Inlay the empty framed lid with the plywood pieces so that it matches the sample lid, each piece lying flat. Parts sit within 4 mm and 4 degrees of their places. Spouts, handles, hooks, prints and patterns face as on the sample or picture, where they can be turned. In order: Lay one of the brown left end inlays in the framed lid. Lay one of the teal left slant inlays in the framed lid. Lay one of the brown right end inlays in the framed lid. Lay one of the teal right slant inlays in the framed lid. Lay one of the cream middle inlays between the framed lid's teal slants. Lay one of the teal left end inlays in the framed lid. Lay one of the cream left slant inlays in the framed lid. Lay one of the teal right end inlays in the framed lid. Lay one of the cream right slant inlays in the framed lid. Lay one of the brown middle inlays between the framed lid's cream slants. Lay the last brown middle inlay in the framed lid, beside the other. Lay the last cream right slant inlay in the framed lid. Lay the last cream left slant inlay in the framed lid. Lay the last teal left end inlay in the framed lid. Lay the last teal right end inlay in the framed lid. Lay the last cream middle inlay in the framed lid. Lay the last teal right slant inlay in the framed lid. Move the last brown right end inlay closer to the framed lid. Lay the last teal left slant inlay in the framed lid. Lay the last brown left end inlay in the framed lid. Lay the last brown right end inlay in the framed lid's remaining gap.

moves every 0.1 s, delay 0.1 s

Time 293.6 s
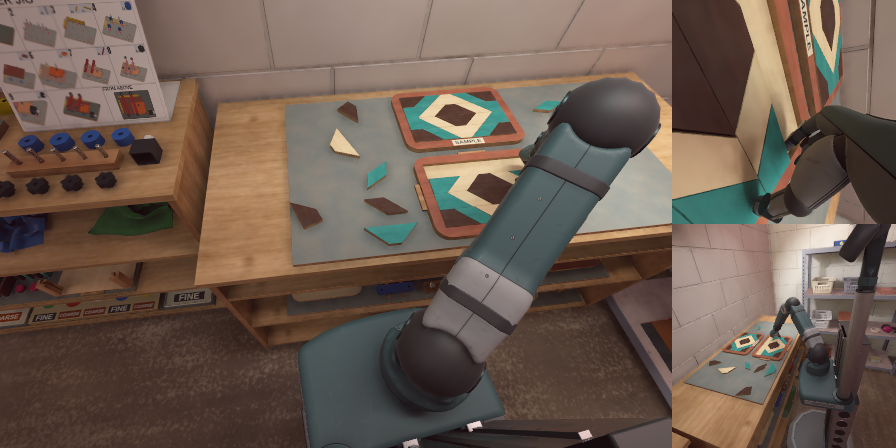C557 R642667396559580491490519598042t515507625i515586625m506544574e575560321 E487557

R500487502i500500501
R497487501499500502500i499501500
R490496501496501506500
R490505502496502506500
R495510501
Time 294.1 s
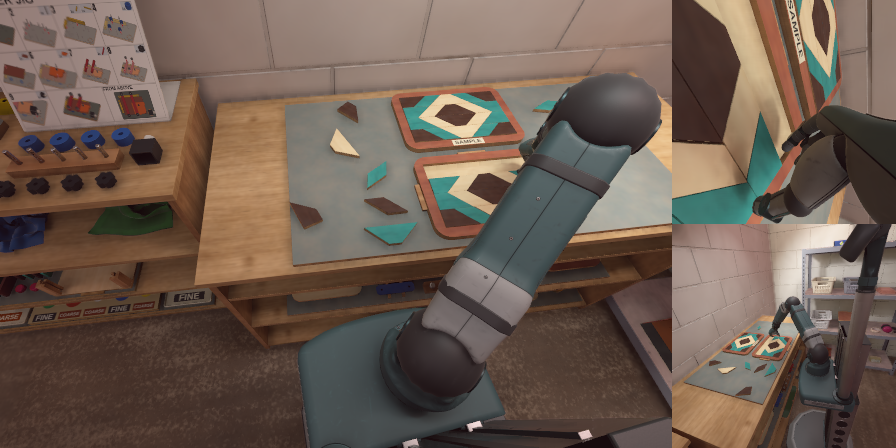C557 R639664397555583488489522597042t515507625i515585625m506544574e574559321 E487557

R499509499
R500505497
R500501497
R501500497
R501500497
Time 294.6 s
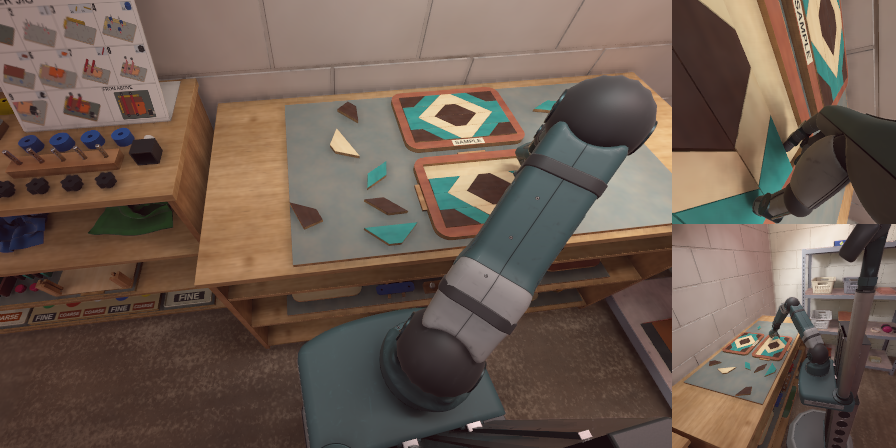C557 R638667396554583487490522597042t515507625i515585625m506544574e574560322 E487557

hold
hold
hold
R500500502500499500500t501498500i501503501
R499497503
R499487502i501503500
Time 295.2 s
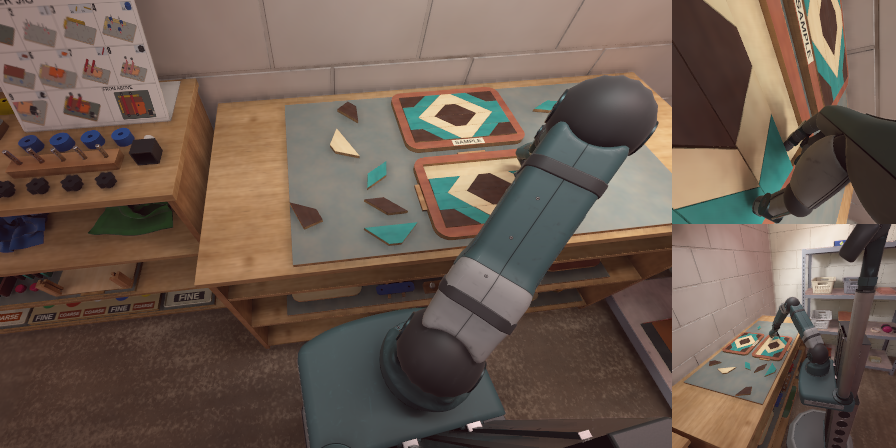C557 R638666397554583487489522597044t515506625i515588626m506544574e574560321 E487557

R497478502
R481478505500499502500i500500499
R463483509500498503500
R452488513500497504500
R449491514500497505500
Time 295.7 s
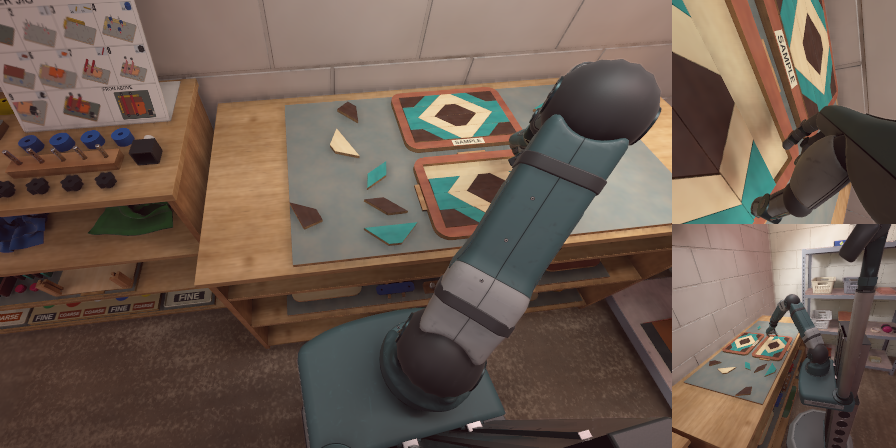C557 R628657399552585488486522597045t516506625i516589625m506544574e569554319 E487557

R448494514500497505500
R448495514500497505500
R447496514500497505500
R447497515500497505500
R446498515500496505500
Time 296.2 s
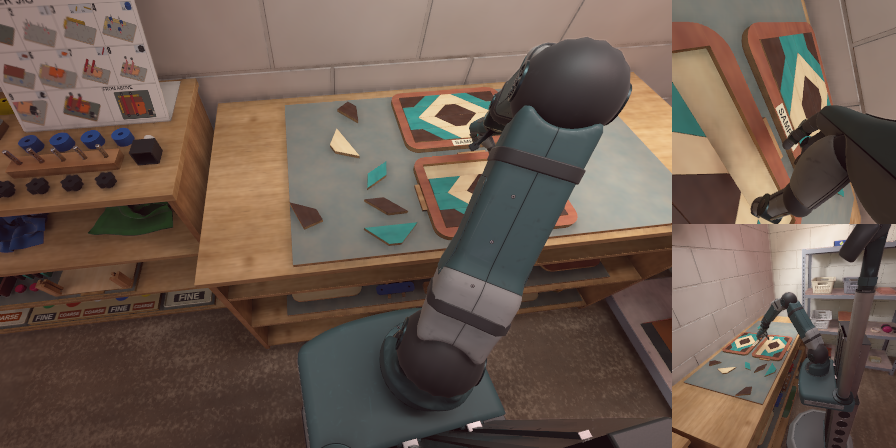C557 R597654408544590492478520596045t516506625i516589625m506544574e556548320 E487557

R446498515499496505500
R446498515499496505500
R446499515499496504500
R446500515499496504500
R446500515499497505500
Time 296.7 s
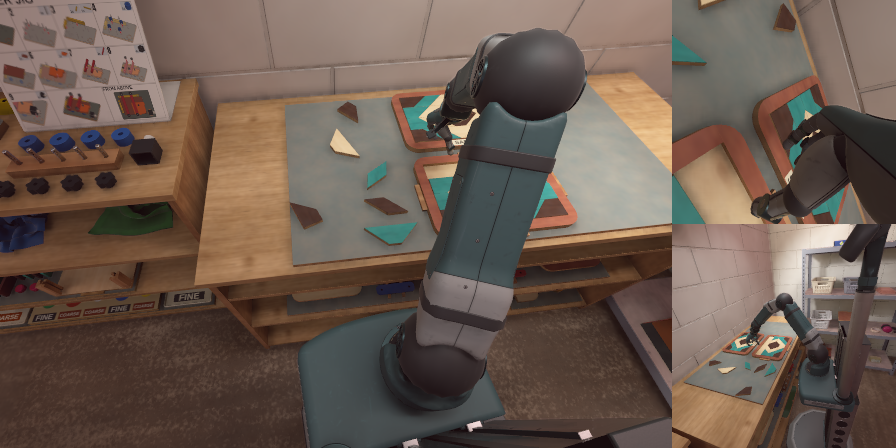C557 R571654415538592493470519593045t516506625i516589625m506544574e548548322 E487557

R446500515499497505500
R446501515499497504500
R446502514498496504500
R446502514498497504500
R446502514498497504500
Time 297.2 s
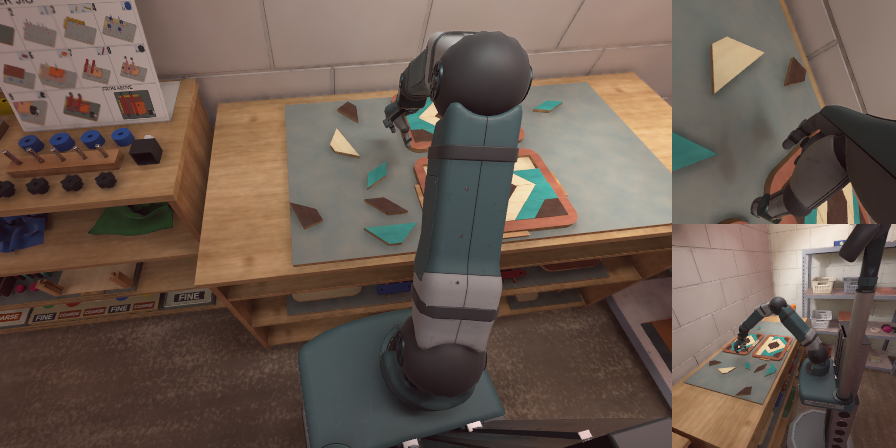C557 R542654423531595492463519591045t516506625i516589625m506544574e538551327 E487557

R446503514498497504500
R446503515498497503500
R447504515498498503500
R447506514498498503500
R449509513498498503500
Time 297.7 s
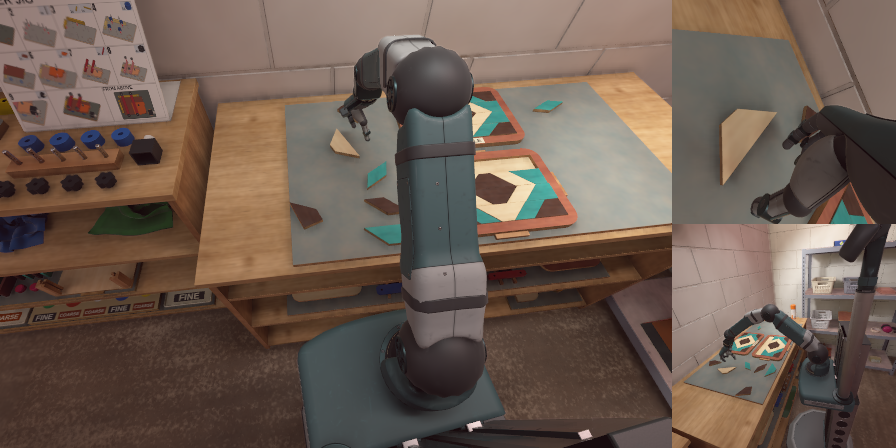C557 R511657432525596489457521588045t516506625i516589625m506544574e525561335 E487557

R460513510
R473515507499500502500
R486510503
R495504501
hold
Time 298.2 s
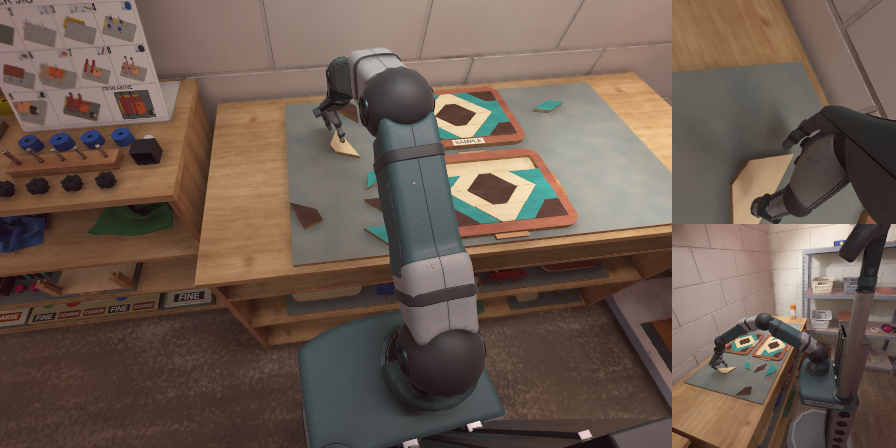C557 R498662435523597487455522587045t516506625i516589625m506544574e519568340 E487557

hold
R500506500
R501512501
R501514501
R501512501
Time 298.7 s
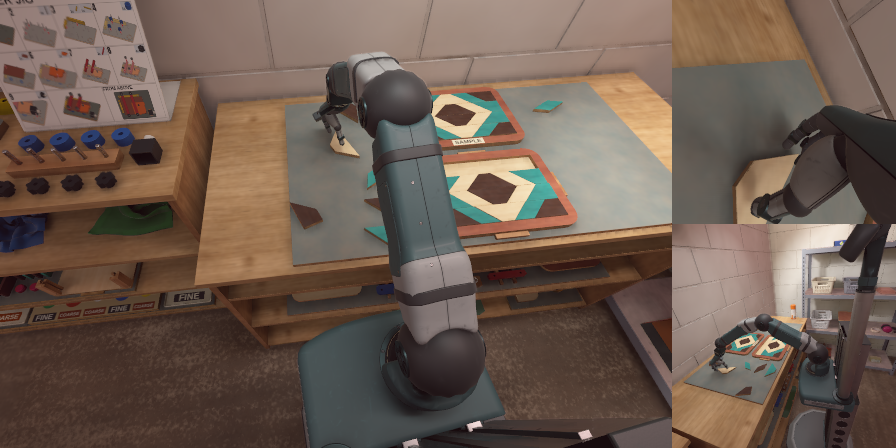C557 R498666435523597487455522587045t516506625i516589625m506544574e519570341 E487557

R505507500
R510502500501499499500
R515499501
R517500501501500499500
R517501500500500499500
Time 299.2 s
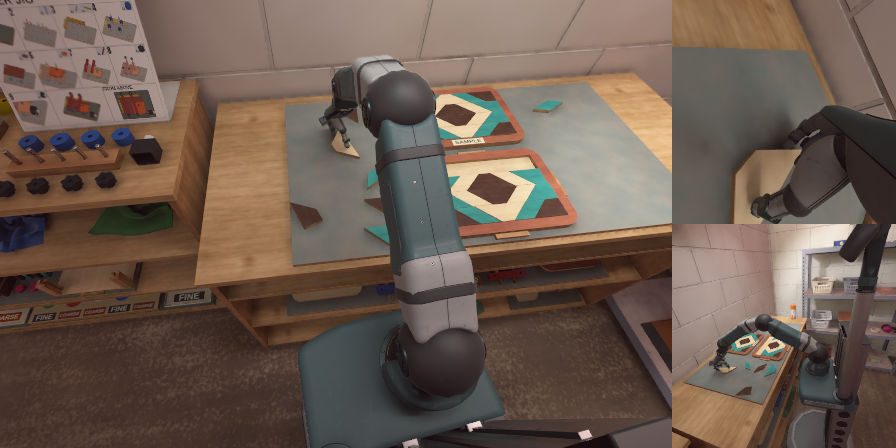C557 R503668436524596489455521587045t516506625i516589625m506544574e520570341 E487557

R516500498500499499500
R517500497501499499500i499499501
R517500496501500499500
R516500495500500499500
R516500494500500499500
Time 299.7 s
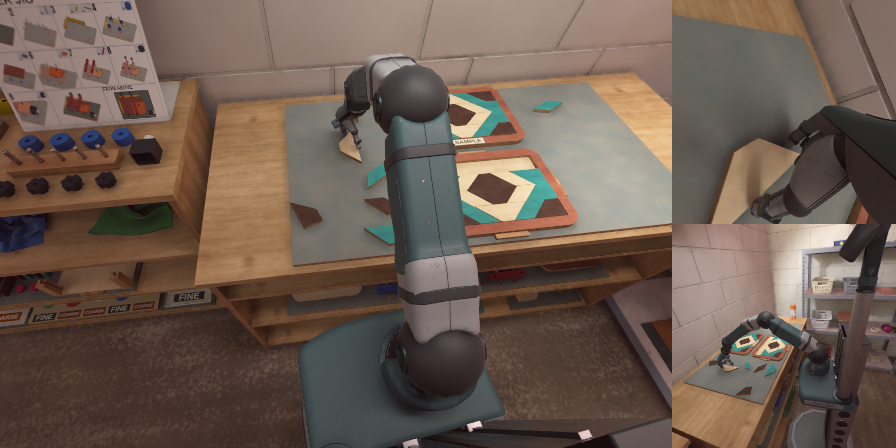C557 R512668434526596490455521587046t516505625i515589626m506544574e524568340 E487557

R516500493501500499500i500498500
R515500492500499499500
R514500491500499499500
R514500490500500499500
R513500488501500499500i501499500
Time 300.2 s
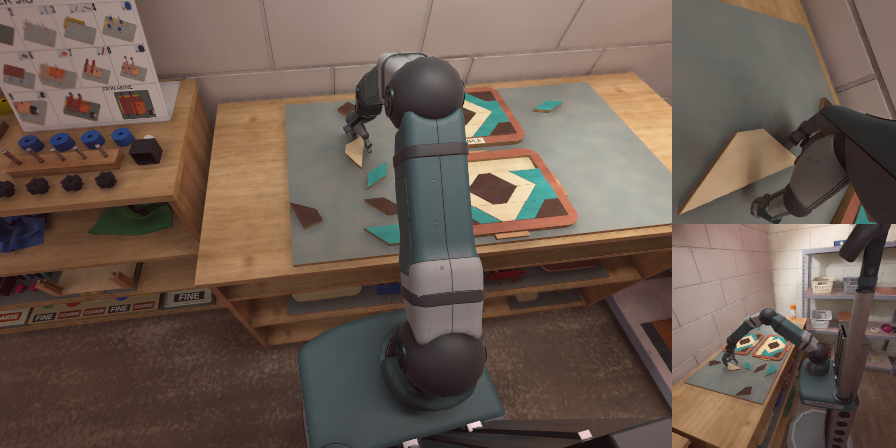C557 R520668430529595491455522587045t516505625i515588626m506544574e527564338 E487557

R512500488
R511500487500500499500i501500500
R510500487500499499500
R510499487i500501500
R508498487500500499500
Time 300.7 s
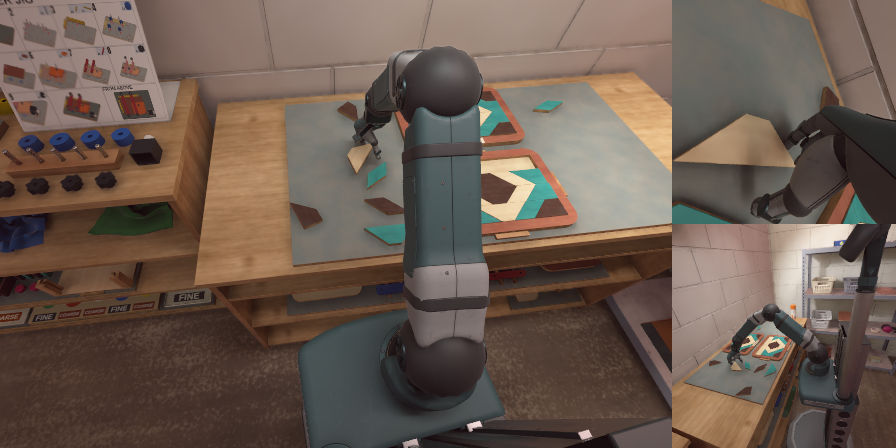C557 R526668423530595492455521587045t516505625i516588626m506544574e530558334 E487557

R505489492
R500481497501499500500
R491481498505495498500
R484487497509490497500
R480493496511488496500
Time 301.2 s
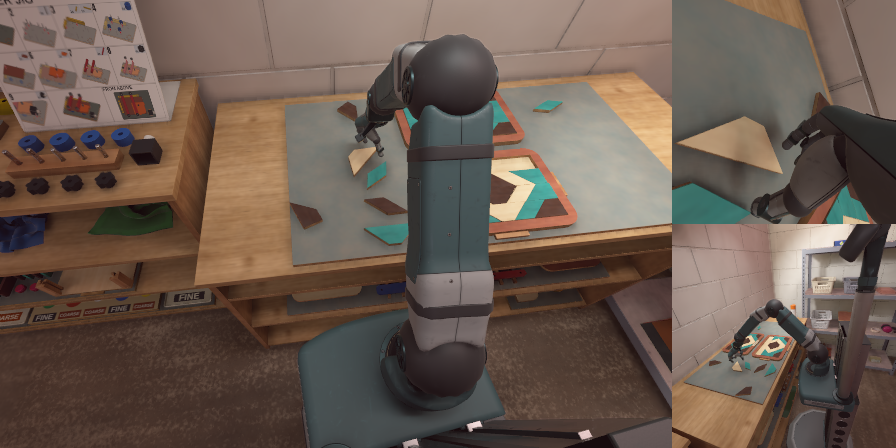C557 R524661420533594502449516584045t516505625i516589626m506544574e529551327 E487557

R480497496512487496500
R479501497512487495500
R480505496512488496500
R482511497511491496500
R486514497509493497500
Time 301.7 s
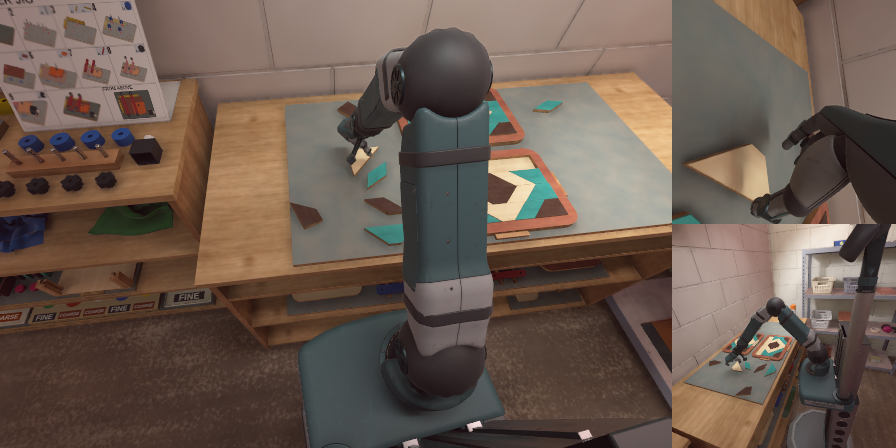C557 R514661419538588528433505575045t516505625i516589626m506544574e526549324 E487557

R492511498505496498500
R497504499
R499500500500500500500
hold
R500500500
R504504498503497497500
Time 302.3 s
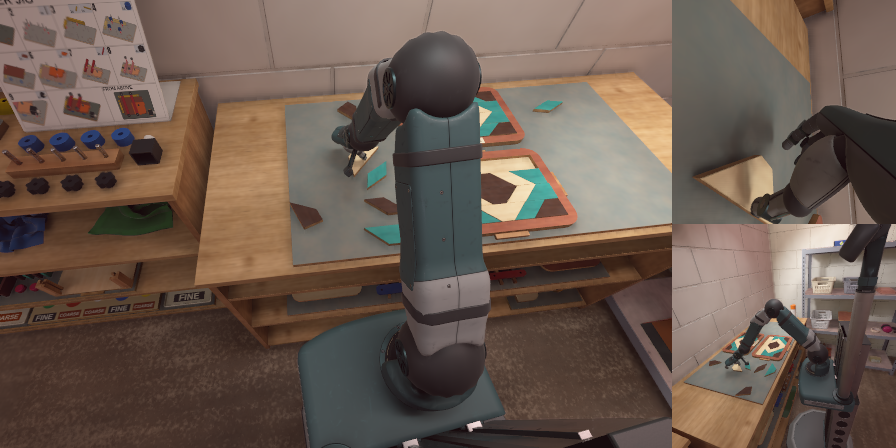C557 R512665419538586536430502571045t516505625i516589626m506544574e524550326 E487557

R508508496507494494500
R509511495508494493500
R508512495507495494500
R505511497504497496500
R502509499
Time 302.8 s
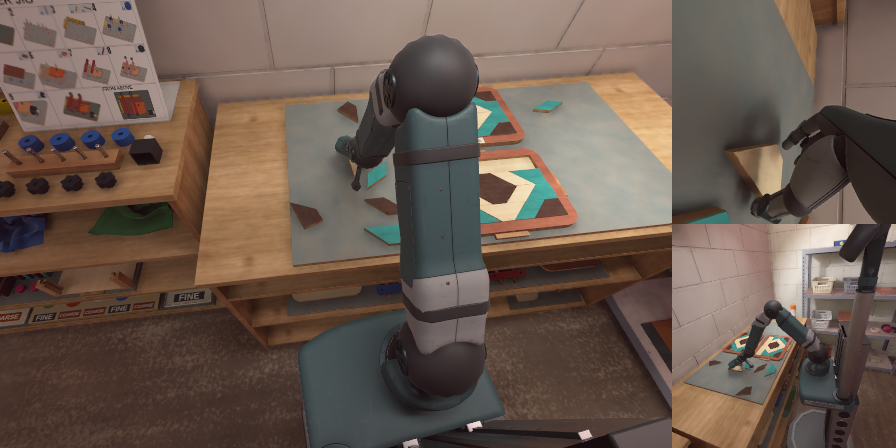C557 R515669417542577548424501565045t516505625i516589626m506544574e525552328 E487557

R500505500
R500502500
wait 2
Rt500510500i500490500
Rt499502500i500497500
Rt500506500i501493500m500500498
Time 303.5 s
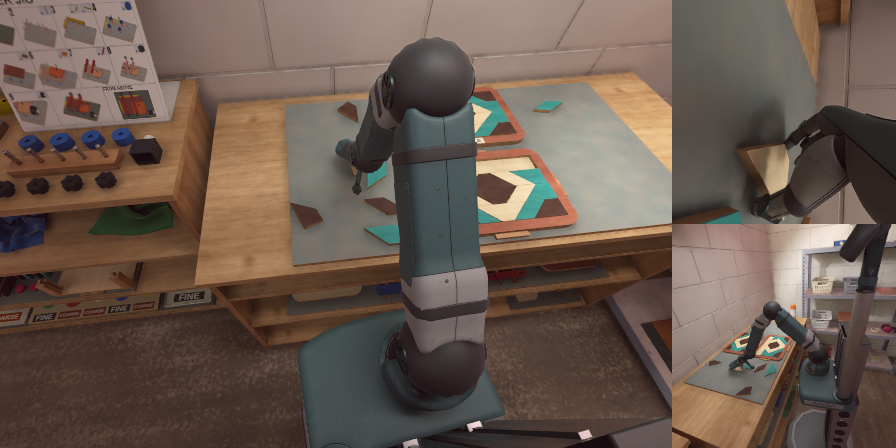C557 R515671417542576549423501564040t515509625i515585626m506544574e524553329 E487557

Rt500509499i501490499m500500497
R501500501497503502500m500500497
R501499502492507506500t500510499i501489499m500500497
R501499503490510509500t501509499i501488499m500500497
R502499503490512510500t501510499m500500497
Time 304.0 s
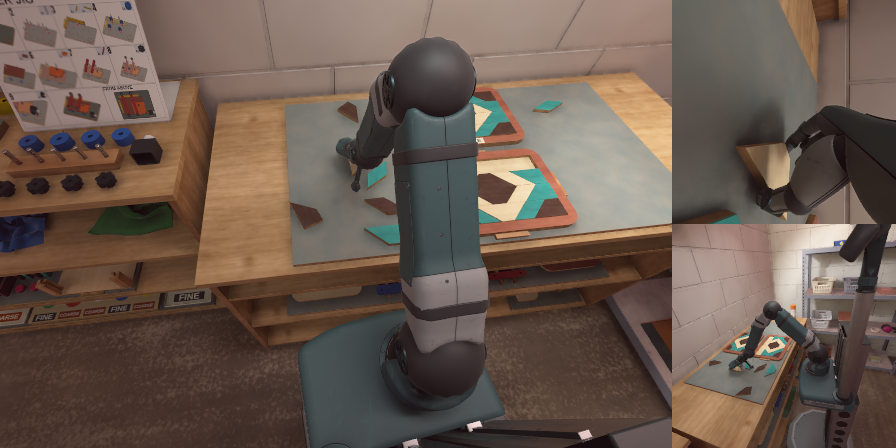C557 R515671418540582540428502569033t515514624i515581625m506544570e525553329 E487557

R502499502490513510500m500500497
R502499503491513510500m500500497
R503500503493514510500m500500497
R503500502493514510500
R503500502494514510500m500500497
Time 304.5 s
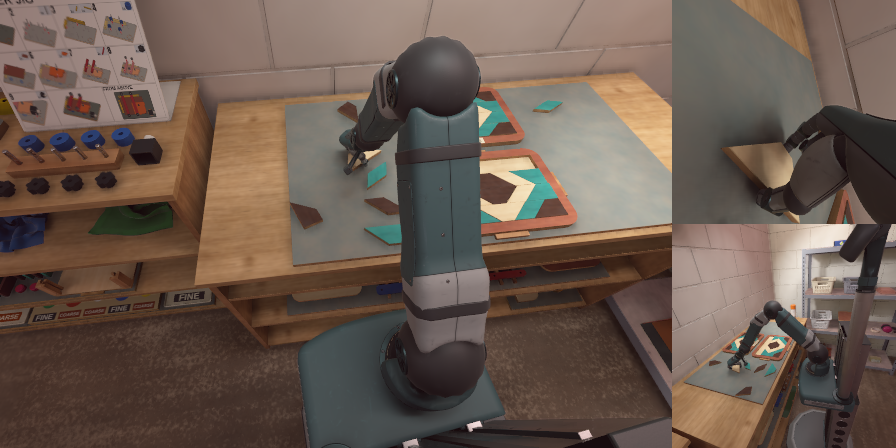C557 R515671418531593519444501583032t515515624i515580625m506544566e526553329 E487557

R503500502495515510500
R503500502495515511500t501509499i501490499m500501498
R502500502496515510500
R502501501497515510500
R503501501497516510500
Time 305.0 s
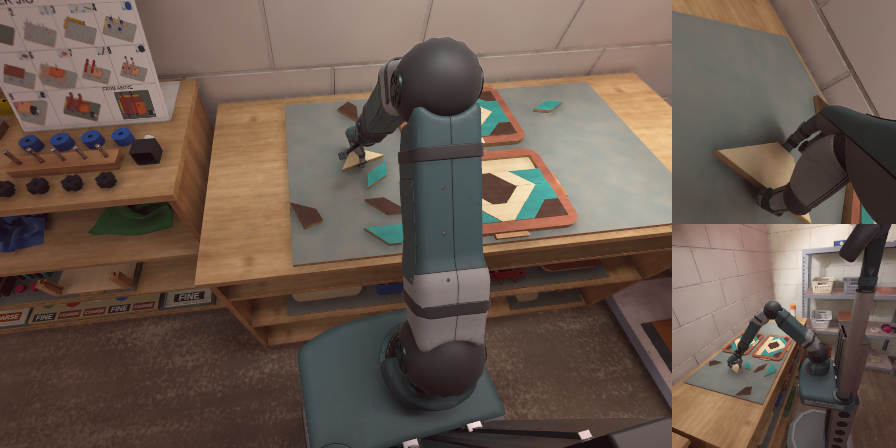C557 R516670418515599503469502595033t515514624i515580625m506545563e527554330 E487557

R503495501498512508500
R502485500499506504500
R501471500
R500459499
R511460499500500499500
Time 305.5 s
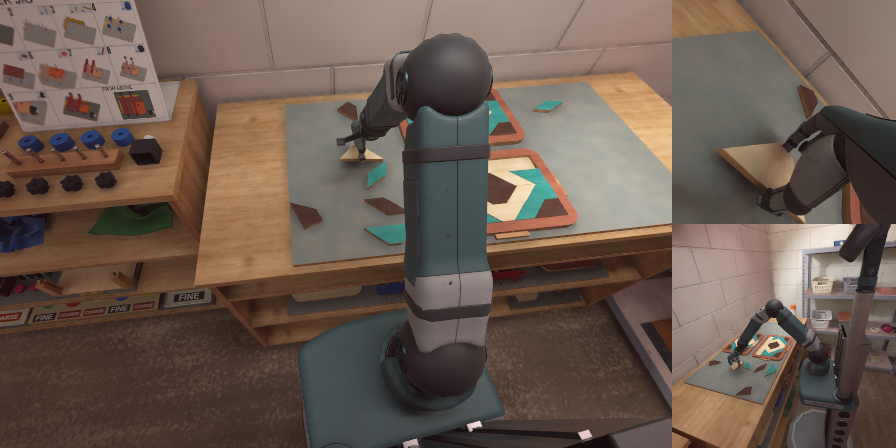C557 R516662418504600499485502599033t515514624i515580625m506545563e529549324 E487557

R530470496501501497500
R545481494501501495500
R551488494501501494500
R553493494501502494500
R555496493501502494500
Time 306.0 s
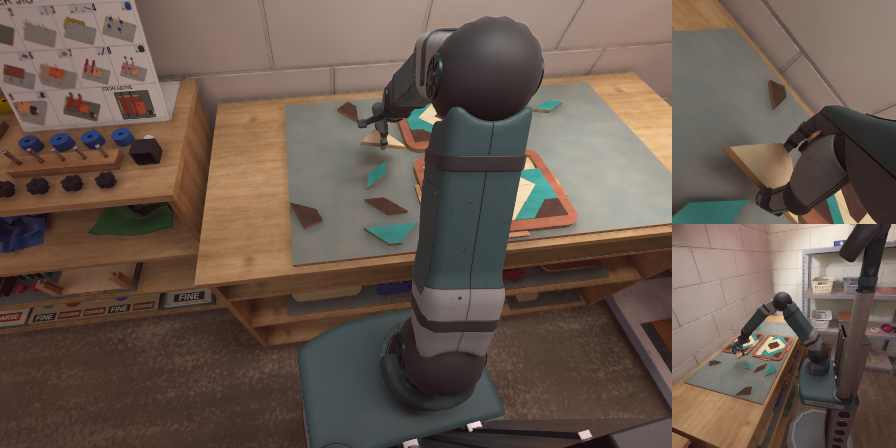C557 R536649416511599501487501599033t515514624i515580625m506545563e536543317 E487557

R555497493500502494500
R555498493500502494500
R555500493500502493500
R556501493500502493500
R556502493499502493500
